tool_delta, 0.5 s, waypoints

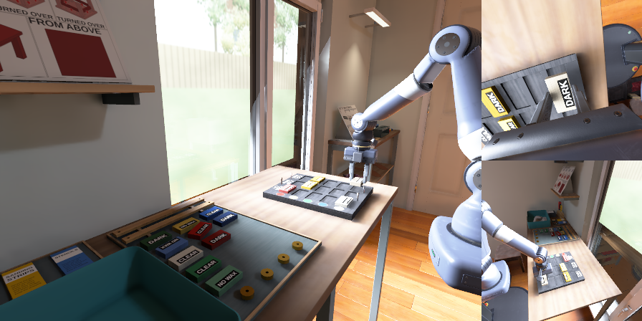R 460 327 979, 0 100 -1, 79 0 -61, 39. Base. Camera 395, 0 24 97, 100 1 0

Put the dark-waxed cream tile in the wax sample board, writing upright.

R510501516500501500491 B500500500
